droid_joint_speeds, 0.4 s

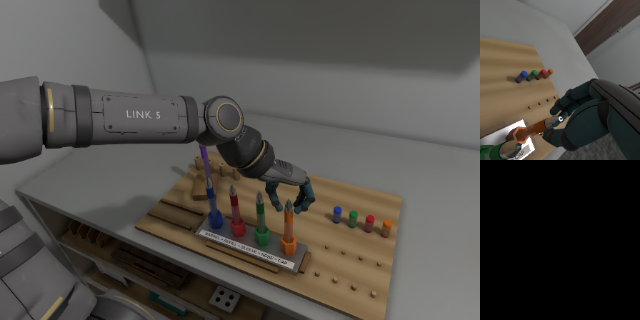R joints 82 -33 71 129 2 40 55, 398 -80 955, 0 0 -100, 44 -90 0, 19, tips 12 24 104, 20 55 106, 5 55 105. Torso joints 492. Base. Camera 23 -215 1354, 69 42 -59, 46 -89 -9

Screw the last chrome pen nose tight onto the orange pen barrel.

[-0.01, 0.00, 0.00, 0.00, 0.00, 0.00, -0.01, 0.86, 0.002, 0.010, 0.002, 0.000, -0.015, 0.000, 0.001, -0.014, 0.000, 0.000, 0.000, 0.000, 0.000]
